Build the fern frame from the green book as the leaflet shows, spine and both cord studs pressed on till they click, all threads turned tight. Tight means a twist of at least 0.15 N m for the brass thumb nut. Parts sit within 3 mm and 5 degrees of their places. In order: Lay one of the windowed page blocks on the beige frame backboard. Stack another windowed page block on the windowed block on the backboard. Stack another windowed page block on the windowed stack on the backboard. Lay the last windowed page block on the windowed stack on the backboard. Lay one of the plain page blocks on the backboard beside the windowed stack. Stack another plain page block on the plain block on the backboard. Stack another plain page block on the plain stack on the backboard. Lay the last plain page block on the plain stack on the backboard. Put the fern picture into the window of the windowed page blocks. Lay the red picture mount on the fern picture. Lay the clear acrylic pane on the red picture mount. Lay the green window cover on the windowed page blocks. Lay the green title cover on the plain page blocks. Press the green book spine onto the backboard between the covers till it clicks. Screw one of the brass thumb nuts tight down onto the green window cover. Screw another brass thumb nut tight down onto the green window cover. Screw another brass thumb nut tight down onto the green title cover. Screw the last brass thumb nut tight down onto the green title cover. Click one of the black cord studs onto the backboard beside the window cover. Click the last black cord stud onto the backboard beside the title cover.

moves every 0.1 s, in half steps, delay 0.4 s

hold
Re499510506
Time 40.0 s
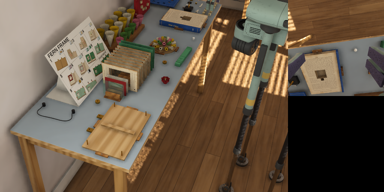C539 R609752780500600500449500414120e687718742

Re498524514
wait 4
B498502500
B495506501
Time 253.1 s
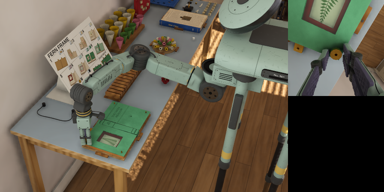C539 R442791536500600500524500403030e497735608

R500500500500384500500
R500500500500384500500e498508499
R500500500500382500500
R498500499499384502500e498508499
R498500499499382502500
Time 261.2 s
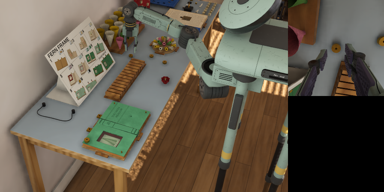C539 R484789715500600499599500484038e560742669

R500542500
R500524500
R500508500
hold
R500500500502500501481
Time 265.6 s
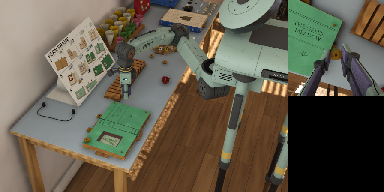C539 R482782597500600500494500600022e544735662

R496500365499448502500e411500404
R499500364498446499500e417500396
R500500367498448499500e428498392
R499500373497450501500e439500393
R498500388499456502500e453502404
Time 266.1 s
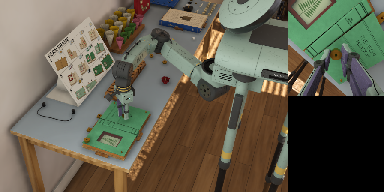C539 R482782562500600501448500585022e518733643

R498498417497466501500e469500423
R497498445497478501500
R497500474
hold
R500500500500500500500
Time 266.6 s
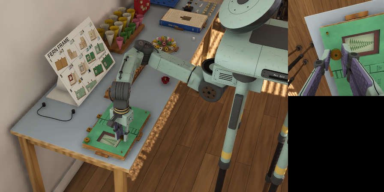C539 R481782528501600501415500553022e500733615

hold
R500502500
R498518499
R497532496
R497534496
R498526499
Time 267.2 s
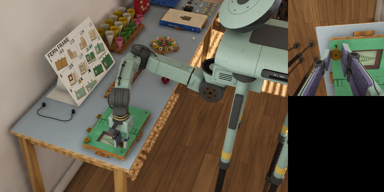C539 R481782521500600500410500544022e497733609

R500520500
R500516500
R500510500
hold
hold
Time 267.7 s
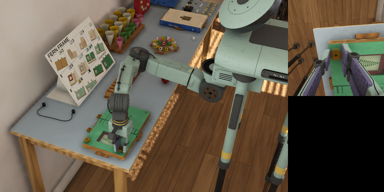C539 R481788520500600500410500544022e496738609

R500502500500548500500e504484502
R499502502500598500500
R499502502500618500500e505478503
R499502502500620500500e506474501
R500502500500620500500
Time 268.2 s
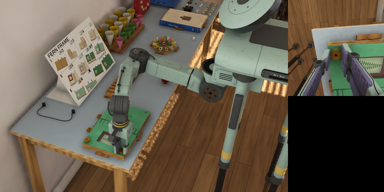C539 R481790520500600500412500547022e497737609

R500502500500620500500e507472499
R500502500500622500500
R500502500500622500500e508468497
R500502500500620500500
R500502500500622500500e509468495
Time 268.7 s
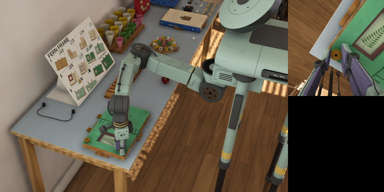C539 R481790520500600500498500600022e498731609

R500502500500622500500e501496498
R500502500500620500500
R500502500500620500500e500500500
R500502500500622500500e498504499
R500502500500622500500
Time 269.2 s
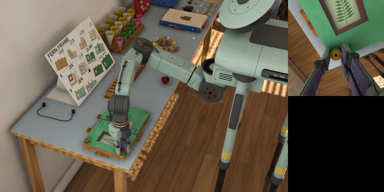C539 R481790521500600500588500548022e500725609

R500502500500620500500e500500500
R500502500500620500500e500502500
R500502500500622500500
R500502500500620500500e500500500
R498502499500622500500e498502499
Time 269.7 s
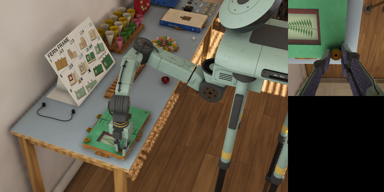C539 R481790521500600500583500445022e500725609

R498502499500622500500
R498502499500622500500e497508501
R498502499500622500500
R498502499500620500500
R500502500500622500500e511470496
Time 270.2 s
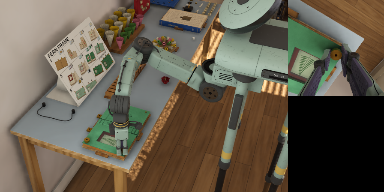C539 R481790520500600500490500401022e500724608

R500502500500614500500
R499502502500574500500
hold
hold
hold
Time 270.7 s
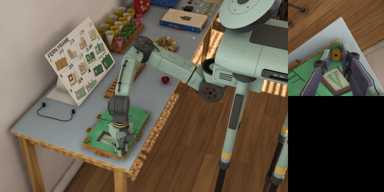C539 R481790520500600500412500453022e501722608

R500500500500500500500
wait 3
R500500500500448500510
R502502501502398501508e489530504
R502502501500376500500
R500500500500376500500e491530505
